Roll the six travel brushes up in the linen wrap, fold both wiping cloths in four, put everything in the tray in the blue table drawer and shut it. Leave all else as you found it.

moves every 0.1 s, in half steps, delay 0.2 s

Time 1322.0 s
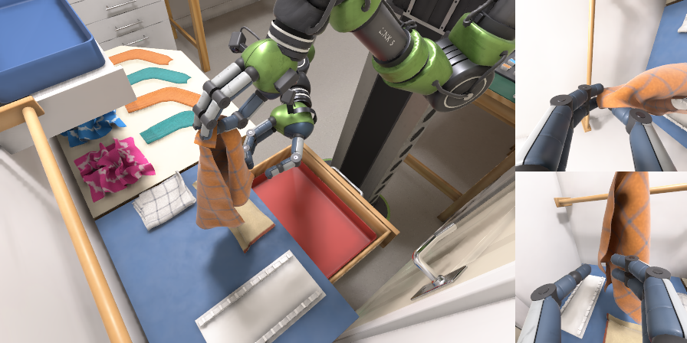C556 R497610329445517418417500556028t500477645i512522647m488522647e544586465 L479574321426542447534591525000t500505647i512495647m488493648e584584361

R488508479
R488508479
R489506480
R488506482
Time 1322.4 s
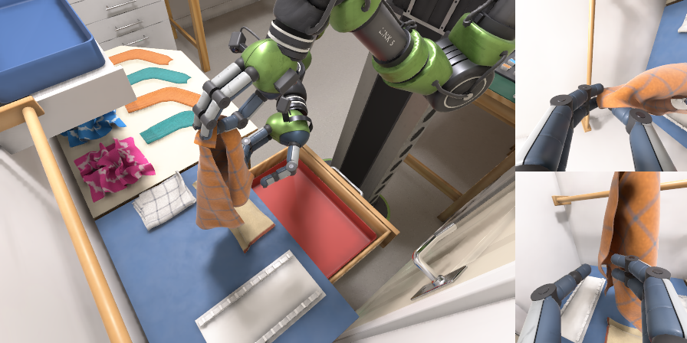C556 R495612326445517418417500556028t500477645i512522647m488522647e542587460 L479574321426542447534591525000t500505647i512495647m488493648e584584361

R490506483
R492506487
R497504490
hold
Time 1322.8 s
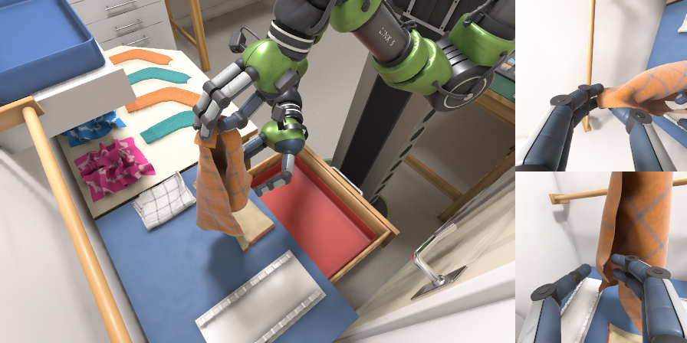C556 R493613322445517418417500556028t500477645i512522647m488522647e541587456 L479574321426542447534591525000t500505647i512495647m488493648e584584361

R501500498
R502498501
hold
hold
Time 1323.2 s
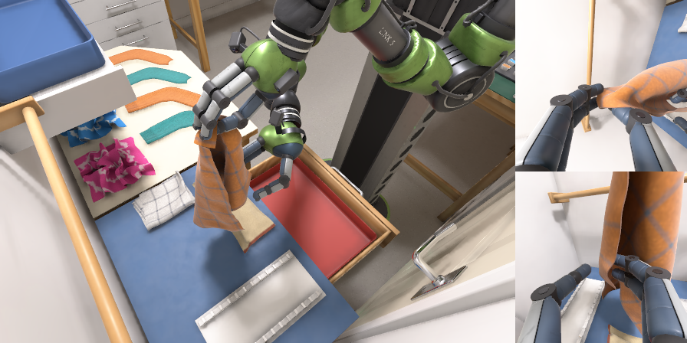C556 R492614320445517418417500556028t500477645i512522647m488522647e540587454 L479574321426542447534591525000t500505647i512495647m488493648e584584361

hold
hold
hold
hold
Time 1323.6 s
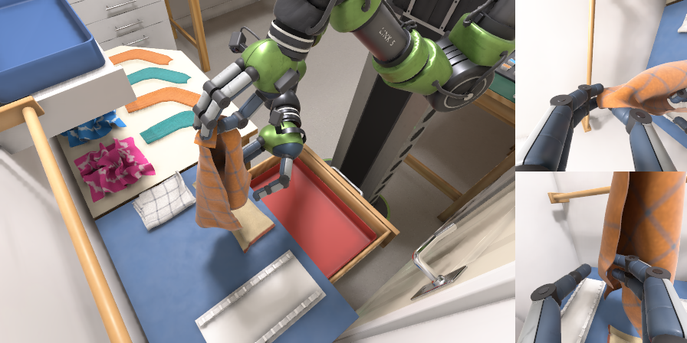C556 R492614320445517418417500556028t500477645i512522647m488522647e540587454 L479574321426542447534591525000t500505647i512495647m488493648e584584361

hold
hold
hold
R502500504t500502500i500498500m500497500
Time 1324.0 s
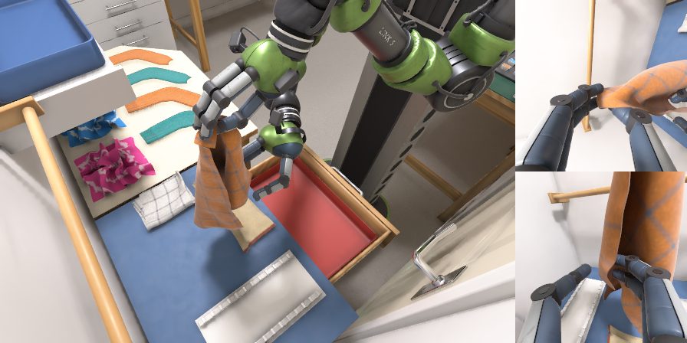C556 R492614320445517418417500556028t500477645i512522647m488522647e540587454 L479574321426542447534591525000t500505647i512495647m488493648e584584361

R501502508t500504500i500495500m500495500
R502502511m500495500
R503500510t500504500i500495500m500495500
Rt500504500i500495500m500495500
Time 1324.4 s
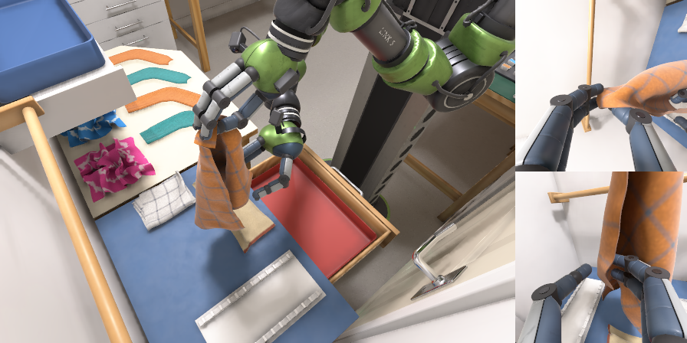C556 R492614321445517418417500556025t500479645i512521647m488520647e540587455 L479574321426542447534591525000t500505647i512495647m488493648e584584361

Rt500504500i500495500m500495500
Rt500504500i500495500m500495500
R502500501t500504500i500495500m500495500
Rt500504500i500495500m500495500
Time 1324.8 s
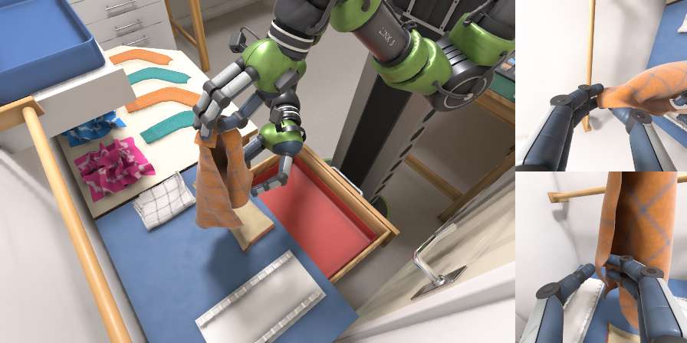C556 R492614322445517418417500556013t500484645i512514647m488514647e541587456 L479574321426542447534591525000t500505647i512495647m488493648e584584361

Rt500504500i500495500m500494500
Rt500504501i500495500m500494500
Rt500504501i500495500m500494500
Rt500505500i500495500m500494500
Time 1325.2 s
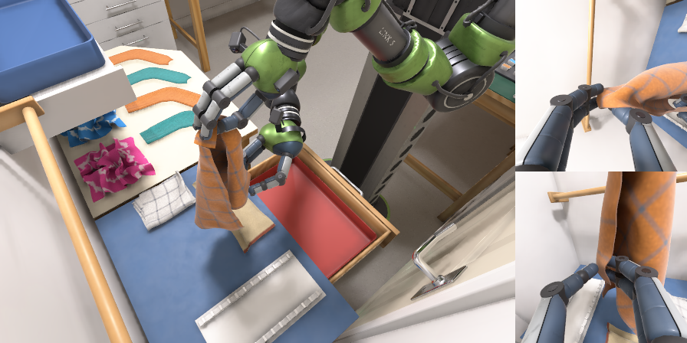C556 R492615322445517418417500556004t500488645i512509647m488509647e541587456 L479574321426542447534591525000t500505647i512495647m488493648e584584361

Rt500506500i500494500m500495500
Rt500507499
Rt500503499i500497499
Rt500509496i500493497m500492496
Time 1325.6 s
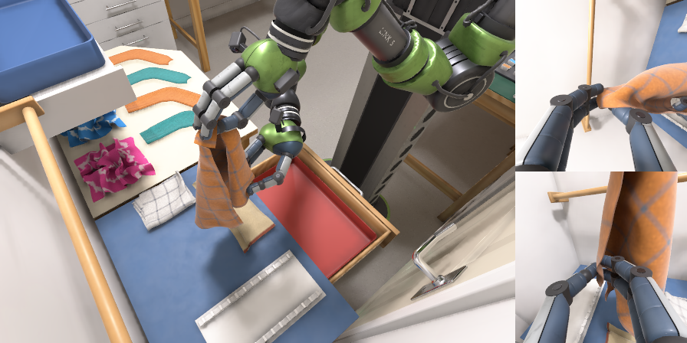C556 R492615322445517418417500556000t500491647i512505648m488504648e541587456 L479574321426542447534591525000t500505647i512495647m488493648e584584361

Rt500514493i500489495m500488494
Rt500517492i500487494m500486493
hold
hold
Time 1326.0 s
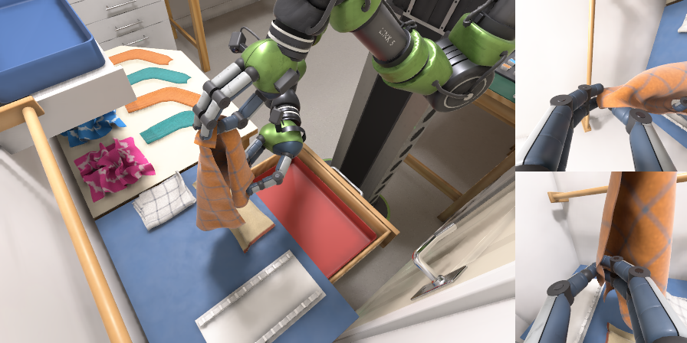C556 R492615322445517418417500556000t500492647i512504648m488503648e541587456 L479574321426542447534591525000t500505647i512495647m488493648e584584361

Rt500516492
hold
hold
hold
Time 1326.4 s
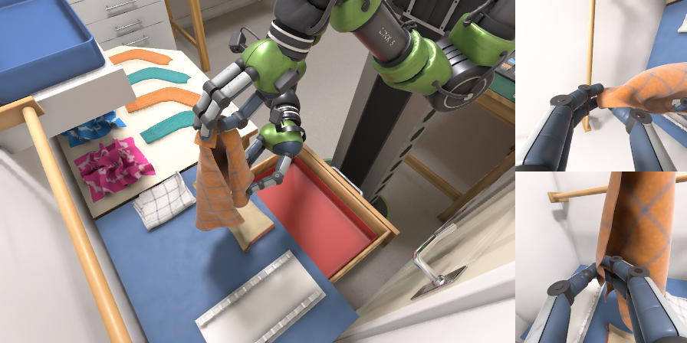C556 R492615322445517418417500556000t500493647i512503647m488503648e541587456 L479574321426542447534591525000t500505647i512495647m488493648e584584361

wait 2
R501496508502498504500 L503498500
R499494519505496506500 L504500498
R497490532509492509500 L508500496
R494488543514490512500 L509500494
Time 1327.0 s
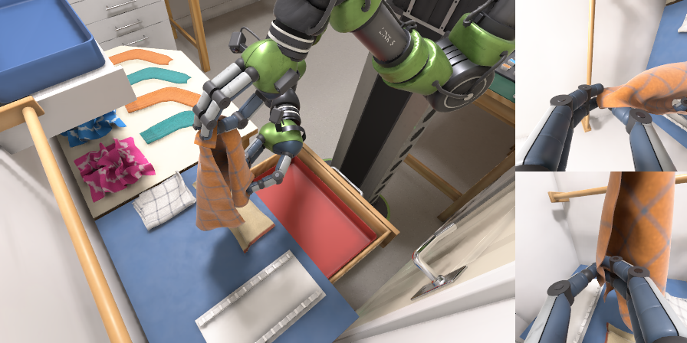C556 R492614323445517418417499555000t500493647i512503647m488503648e541587456 L479574321426542447534591525000t500505647i512495647m488493648e584584361

R491486550517488514500 L511500491
R491484555519486518500 L510502490
R488482555521486519500 L511504488
R486482554521486519500 L511504488
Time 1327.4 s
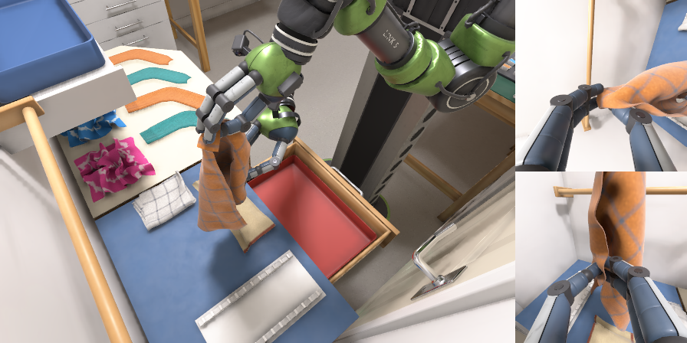C556 R491612330449520416414488549000t500493647i512503647m488503648e543586461 L481574319426542447534591525000t500505647i512495647m488493648e585584361

R484480547522490521500 L511504488
R481480541524492522500 L511504488
R479480534525494523500 L511506488
R475480529525494523500 L512506489
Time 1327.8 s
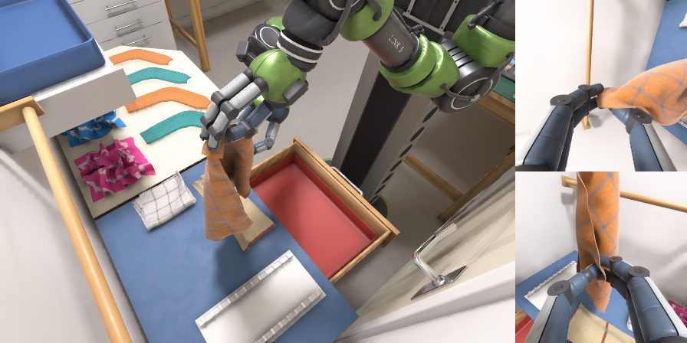C556 R488609339453525415413471539000t500493646i512503647m488503648e547586465 L482575317426542447534591525000t500505647i512495647m488493648e586585360

R474480523525496523500 L512506489
R473480520524498525500 L511506488
R473480520524500525500 L511506488
R473478520524500525500 L511506488
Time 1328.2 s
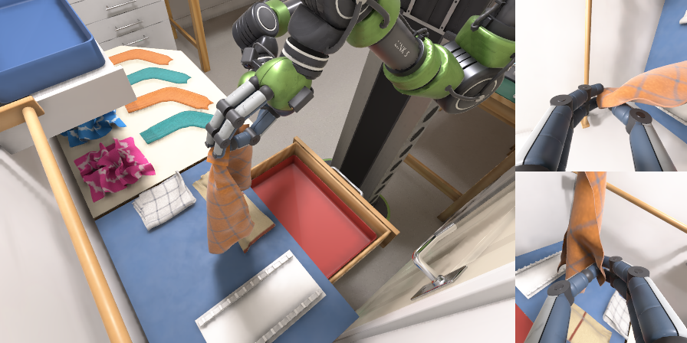C556 R483606345452532419418451529000t500493646i512503647m488503648e547586464 L484577314426542447534591525000t500505647i512495647m488493648e588585360

R475478519525498523500 L511506491
R474476516525498523500 L511506491
R474476513525500523500 L510508490
R474476509527500524500 L510508490
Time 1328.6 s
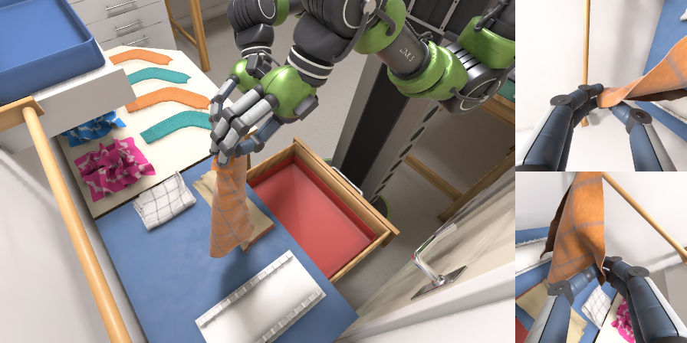C556 R477602348448537423426435519000t500493646i512503647m488503648e545586462 L486578312426542447534591525000t500505647i512495647m488493648e590585360

R477472505527500524500 L509508491
R476470503525500523500 L509506491
R476468500525502523500 L507508493
R475466497525502523500 L507508493
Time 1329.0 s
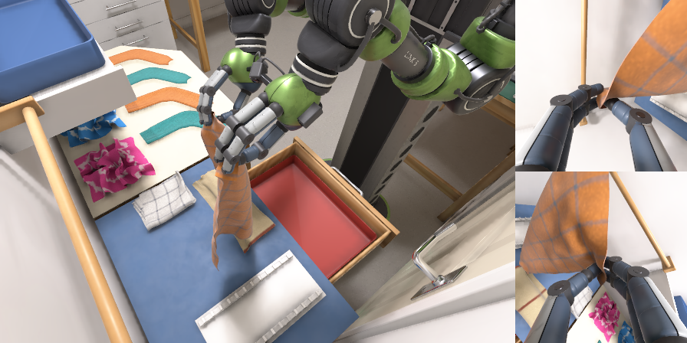C556 R473598349443540429436424509000t500493646i512502647m488503648e543587458 L487580311426542447534591525000t500505647i512495647m488493648e591586360

R477466494525502523500 L509508494
R477466494525502523500 L510508493
R477466494527502524500 L509508494
R477466494528502522500 L507508493
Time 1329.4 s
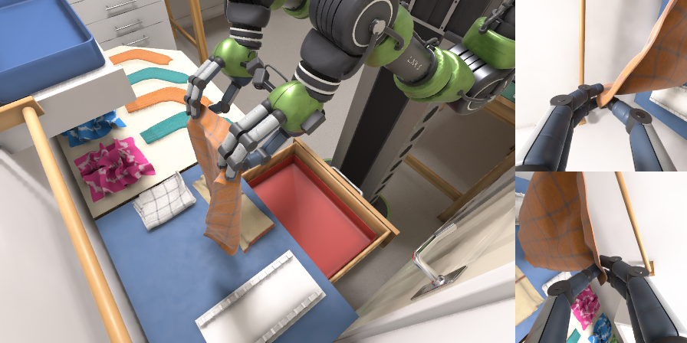C556 R468592349436542436448415497000t500493646i512502647m488503648e538587452 L488581309426542447534591525000t500505647i512495647m488493648e592586361

R480468493527502521500 L507508493
R482470495523502519500 L506508495
R485476497518502515500 L505506496
R490482498514502512500 L504502498
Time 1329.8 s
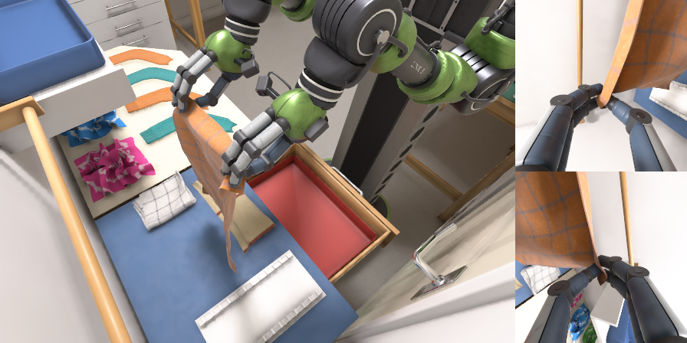C556 R464587347430543443460410482000t500493646i512502647m488503648e534586444 L489583307426542447534591525000t500505647i512495647m488493648e594586361

R494490501 L504500501
hold
hold
L502498501
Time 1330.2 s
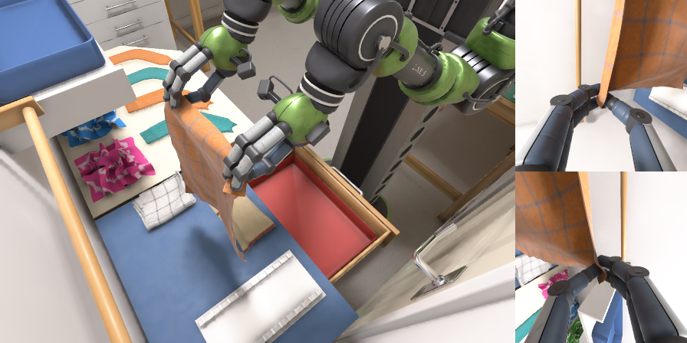C556 R461584347426542447466409476000t500493646i512502647m488503648e532585440 L490584307426542447534591525000t500505647i512495647m488493648e595586361

hold
hold
hold
hold
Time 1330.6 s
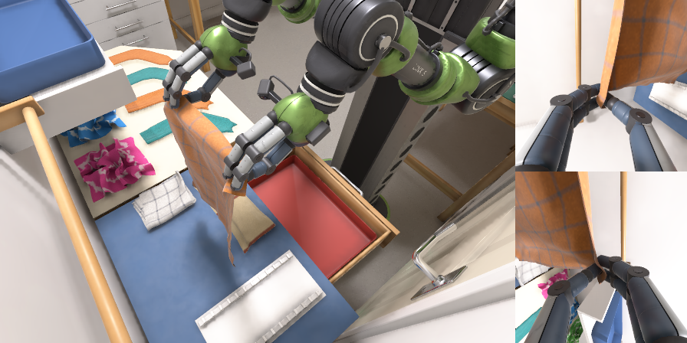C556 R461584347426542447466409476000t500493646i512502647m488503648e532585439 L490584307426542447534591525000t500505647i512495647m488493648e595586361

hold
hold
hold
hold
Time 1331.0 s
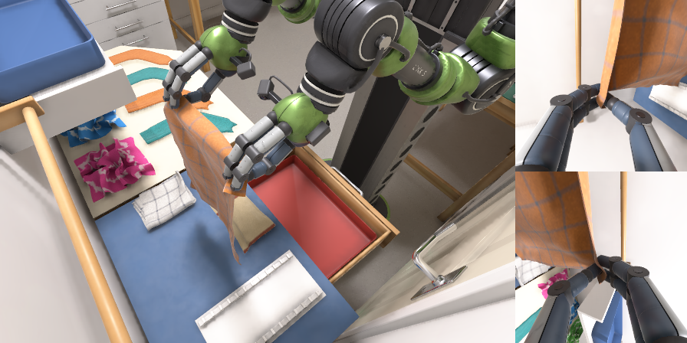C556 R461584347426542447466409476000t500493646i512502647m488503648e532585440 L490584307426542447534591525000t500505647i512495647m488493648e595586361

hold
hold
hold
hold
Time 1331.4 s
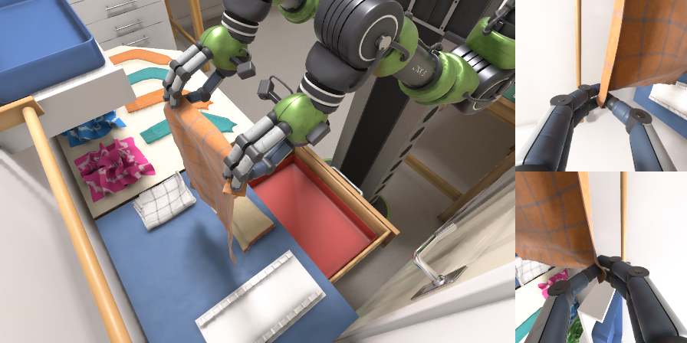C556 R461584347426542447466409476000t500493646i512502647m488503648e532585440 L490584307426542447534591525000t500505647i512495647m488493648e595586361

hold
hold
hold
hold
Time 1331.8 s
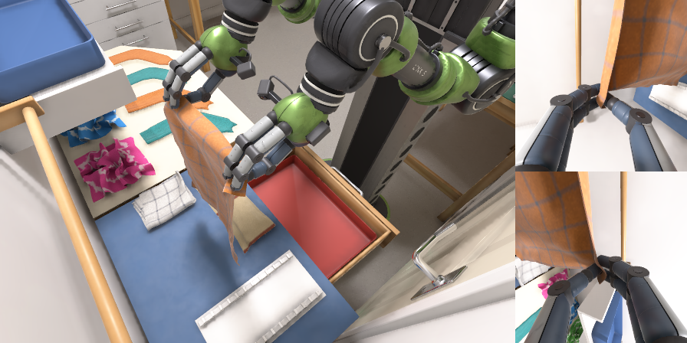C556 R461584347426542447466409476000t500493646i512502647m488503648e532585440 L490584307426542447534591525000t500505647i512495647m488493648e595586361

hold
hold
hold
hold
hold
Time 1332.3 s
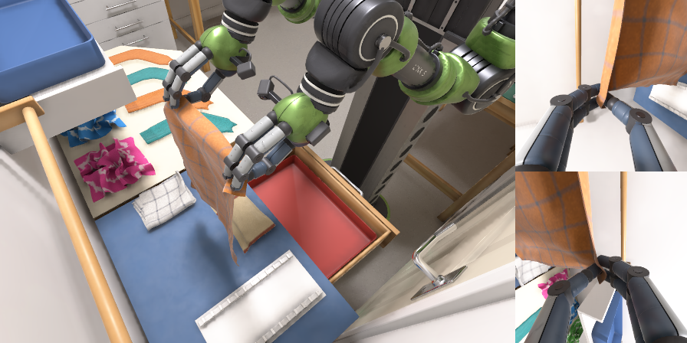C556 R461584347426542447466409476000t500493646i512502647m488503648e532585440 L490584307426542447534591525000t500505647i512495647m488493648e595586361

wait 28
R503496502 L505496503
R507494505 L508494506
R510490510 L513490509
R515488513 L515488513
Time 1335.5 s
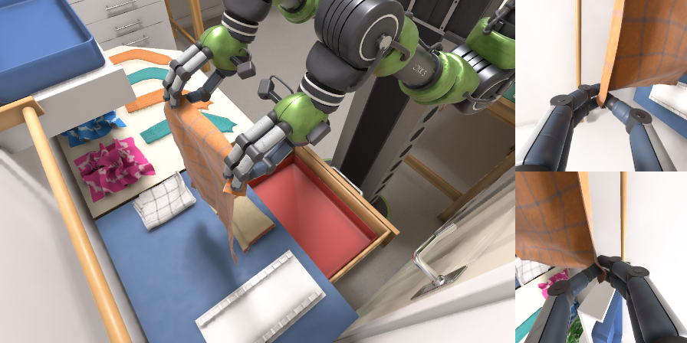C556 R462584347426542447466409476000t500493646i512502647m488503648e532585440 L490584307426542447534591525000t500505647i512495647m488493648e595586361

R518484515 L518486515
R520484517 L520484517
R520484517 L520484514
R518486515 L518484513
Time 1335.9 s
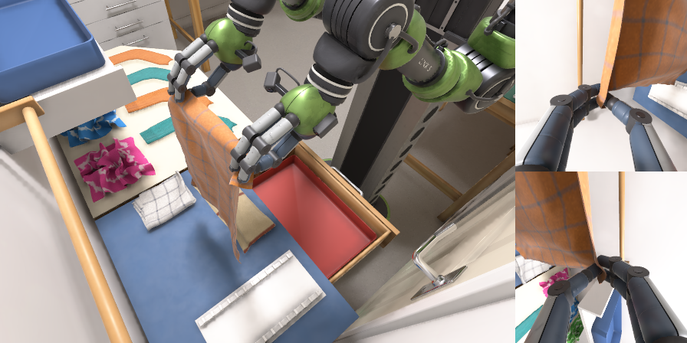C556 R464582349426542447466409476000t500493646i512502647m488503648e533585441 L492582309426542447534591525000t500505647i512495647m488493648e596586362

R515488510 L515488510
R510490507 L510490510
R507494505
hold
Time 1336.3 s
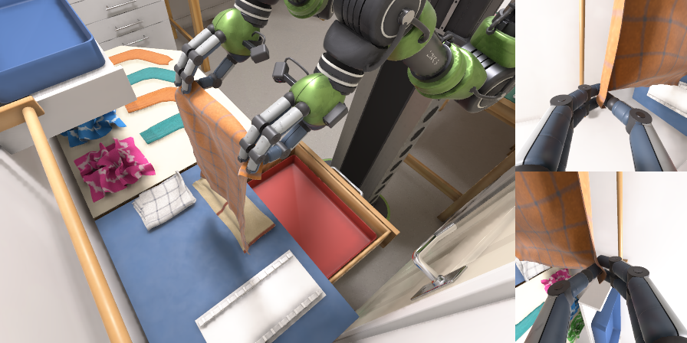C556 R467579351426542447466409476000t500493646i512502647m488503648e534586442 L495579311426542447534591525000t500505647i512495647m488493648e598586363

hold
hold
R500500503 L503500502
R500508503e500510500 L503510502e500510500
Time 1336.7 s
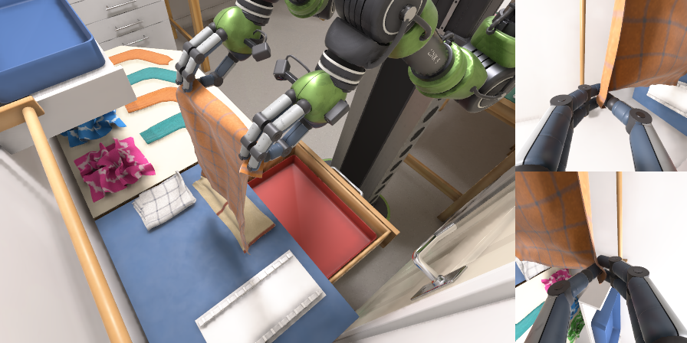C556 R467579351426542447466409476000t500493646i512502647m488503648e534586442 L495579311426542447534591525000t500505647i512495647m488493648e598586363

R502524501e498526499 L502524501e500526500
R502542501e500542500 L502540501e500542500
R502554501e500550503 L502554501e504548501
R502558501e502550504 L502560501e506550502
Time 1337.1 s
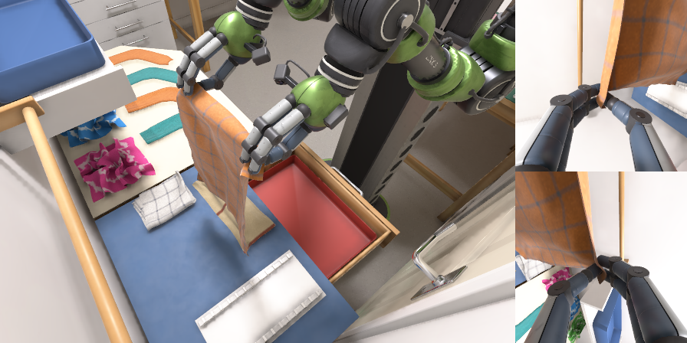C556 R467582351426542447466409476000t500493646i512502647m488503648e534587442 L496582311426542447534591525000t500505647i512495647m488493648e598588363

R502554501e502550504 L502554501e504550501
R503548502e500548500 L502546501e500548500
R502544504e500548500 L502542501e498548499
R502546504e500548500 L502544501e498548499
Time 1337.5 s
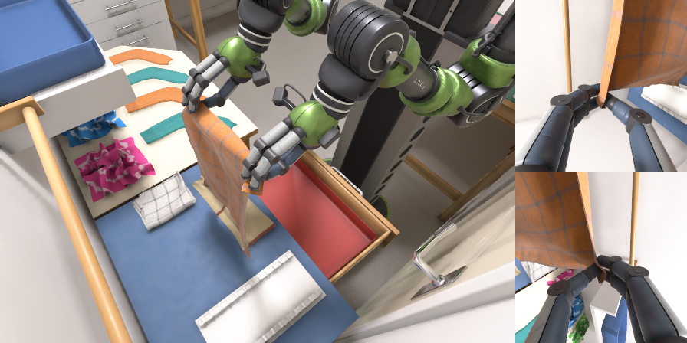C556 R467593351426542447466409476000t500493646i512502647m488503648e535598443 L496593311426542447534591525000t500505647i512495647m488493648e599599363

R500548503e500548500 L502548501e500548500
R502546501e498548499 L502546501e500548500
R502542501e498548496 L502544501e498548499
R502532501e496548492 L503532502e492548497
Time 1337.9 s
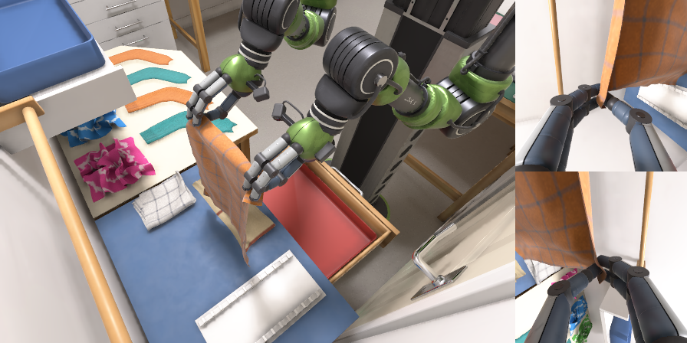C556 R467602352426542447466409476000t500493646i512502647m488503648e535607443 L496602311426542447534591525000t500505647i512495647m488493648e599608363

R502518501e496532492 L503518502e492532497
hold
hold
hold
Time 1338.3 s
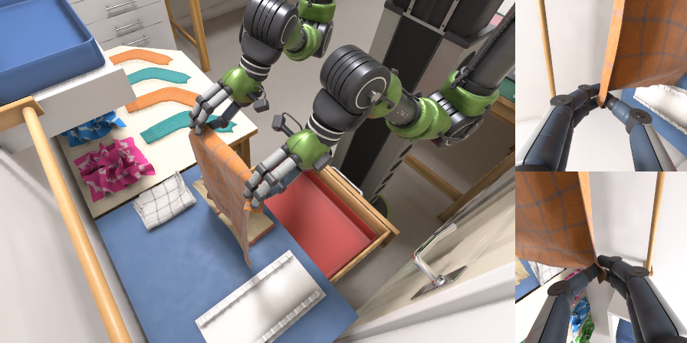C556 R467606351426542447466409476000t500493646i512502647m488503648e534613442 L496606311426542447534591525000t500505647i512495647m488493648e598614363

hold
hold
hold
hold
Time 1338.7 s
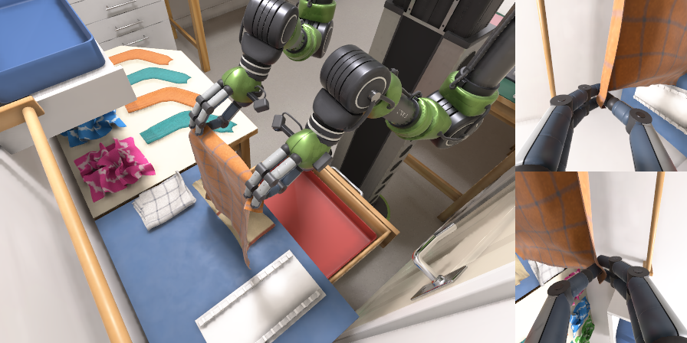C556 R467606351426542447466409476000t500493646i512502647m488503648e534613442 L496606311426542447534591525000t500505647i512495647m488493648e598614363

hold
hold
hold
hold
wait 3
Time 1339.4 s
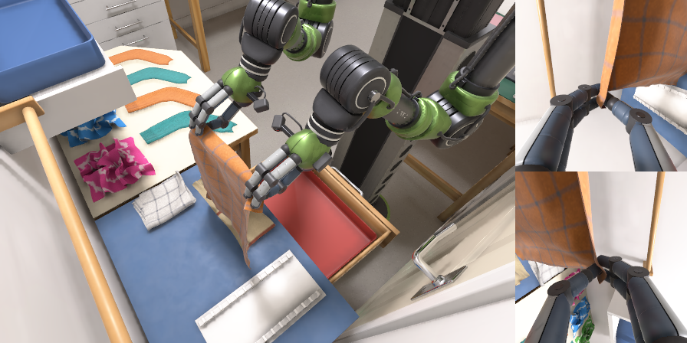C556 R467606351426542447466409476000t500493646i512502647m488503648e534613442 L496607311426542447534591525000t500505647i512495647m488493648e598614363

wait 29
R497502500 L497502500
R494506498 L494506498
R491512496 L489512495500502500500
R487518491502498501500 L486516492
R482518487 L483516490
R479516485 L479516488
